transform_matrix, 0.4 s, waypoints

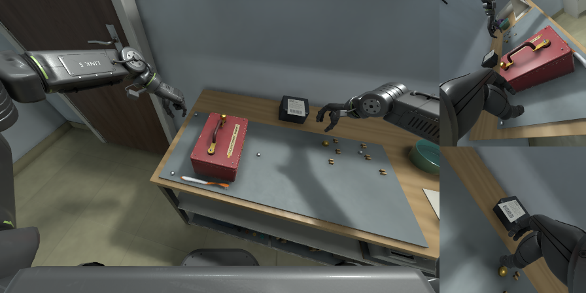R 563 -394 887, 0 0 -100, 100 7 0, 40, tips 13 13 105, 20 65 105, 5 66 105, -8 34 56, -18 33 50. L 574 152 925, 0 0 -100, -9 100 0, 15, tips 13 -20 104, 13 -59 105, 6 -36 62, -8 -34 55, -18 -33 50. Base. Head 0 52. Camera 129 -1 1308, 61 0 -79, 0 -100 0
right matrix: -0.071 0.997 -0.005 0.563 0.997 0.071 0.002 -0.394 0.002 -0.005 -1.000 0.887; gripper: 0.040; thumb: 0.013 0.013 0.105; index: 0.020 0.065 0.105; middle: 0.005 0.066 0.105; ring: -0.008 0.034 0.056; little: -0.018 0.033 0.050
left matrix: -0.996 -0.087 -0.003 0.574 -0.087 0.996 0.000 0.152 0.003 0.001 -1.000 0.925; gripper: 0.015; thumb: 0.013 -0.020 0.104; index: 0.013 -0.059 0.105; middle: 0.006 -0.036 0.062; ring: -0.008 -0.034 0.055; little: -0.018 -0.033 0.050
base: 0.000 0.000 0.000
head: -0.001 0.907

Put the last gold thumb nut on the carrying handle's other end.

right matrix: 0.004 1.000 -0.007 0.556 1.000 -0.004 -0.004 -0.457 -0.004 -0.007 -1.000 0.842; little: -0.017 0.033 0.050
